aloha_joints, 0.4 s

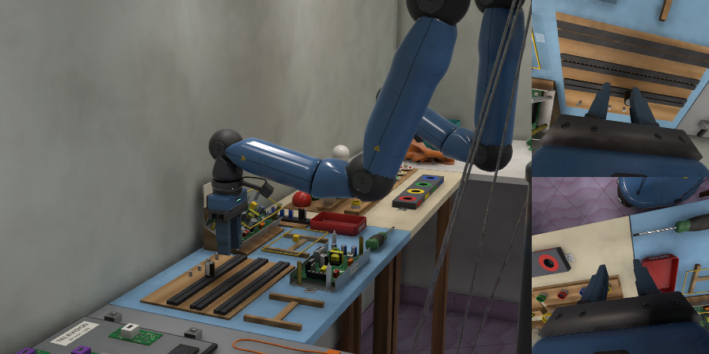R joints 17 -6 120 0 -114 -23, 370 -305 119, 0 0 -100, -9 100 0, 45. L joints 5 13 90 0 -104 -1, 513 256 81, -1 0 -100, -8 100 0, 36. Torso joints 750. Base. Camera -392 1637 650, 49 -84 -24, -86 -50 -1
[0.094, 0.230, 1.568, 0.001, -1.807, -0.013, 0.39, 0.302, -0.108, 2.091, 0.004, -1.984, -0.393, 0.48, 0.750, 0.000, 0.000, 0.000]

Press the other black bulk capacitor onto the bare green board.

[0.145, 0.325, 1.417, -0.001, -1.743, -0.065, 0.39, 0.302, -0.108, 2.091, 0.004, -1.984, -0.394, 0.48, 0.750, 0.000, 0.000, 0.000]
